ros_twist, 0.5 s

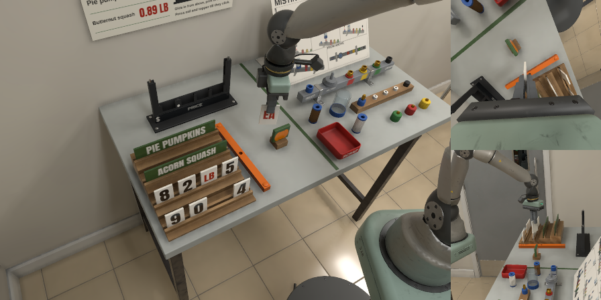R 316 -375 194, 0 0 -100, 1 100 0, 4. Camera 485 271 807, -6 -63 -77, -100 5 4

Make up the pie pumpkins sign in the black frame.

twist: {linear: {x: 0.076, y: 0.037, z: 0.002}, angular: {x: -0.01, y: 0.01, z: 0.17}}
gripper: {position: 0.000}
